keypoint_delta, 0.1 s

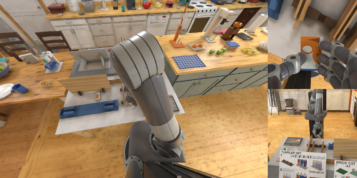R -15 761 354, -1 100 -1, 84 1 55, 24, tips 0 -24 175, 30 23 178, 0 23 178, -30 23 178. Base. Camera 899, 0 83 56, 100 0 0

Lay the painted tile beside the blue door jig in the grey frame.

R544499526516502506487500497t500509497i500495499m500495499r500495499 B500500500
